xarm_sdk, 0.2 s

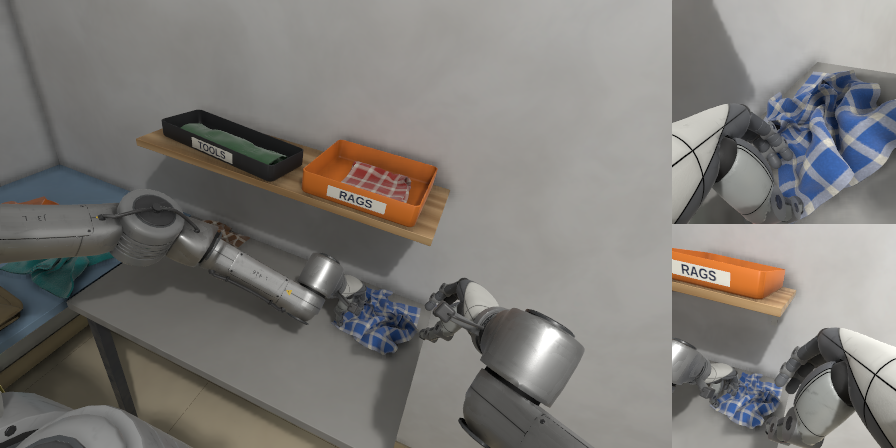R 532 -391 292, 20 42 -88, 98 -7 19, 36, tips 14 25 134, 24 76 135, 7 77 135, -12 77 131. L 719 -216 17, 2 -4 -100, -96 27 -3, 42, tips 14 -21 134, 25 -79 136, 6 -79 135, -12 -80 131. Base. Camera 62 -352 752, 78 25 -57, 38 -91 13
right.set_servo_cartesian([531.9, -391.4, 292.5, 167.8, -25.1, 91.3])
right.set_gripper_position(292)
right.move_thumb(14.3, 24.6, 134.1)
right.move_index(24.5, 76.1, 135.0)
right.move_middle(6.5, 76.9, 135.1)
right.move_ring(-11.5, 77.3, 130.9)
left.set_servo_cartesian([718.7, -215.7, 16.6, -178.5, -1.8, -106.0])
left.set_gripper_position(344)
left.move_thumb(13.8, -21.2, 133.8)
left.move_index(25.1, -79.4, 135.5)
left.move_middle(6.2, -79.3, 135.2)
left.move_ring(-11.7, -80.3, 131.2)
base.move(0.0, 0.0, 0.0)

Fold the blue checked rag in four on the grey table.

right.set_servo_cartesian([532.7, -391.6, 291.8, 167.9, -25.1, 91.3])
right.move_thumb(13.8, 23.9, 134.1)
right.move_ring(-11.7, 77.9, 131.2)
left.set_servo_cartesian([718.0, -215.6, 12.4, -178.7, -1.7, -106.0])
left.set_gripper_position(336)
left.move_thumb(13.8, -22.4, 134.6)
left.move_index(25.3, -80.4, 135.1)
left.move_middle(6.1, -79.0, 134.8)
left.move_ring(-11.4, -79.6, 131.4)
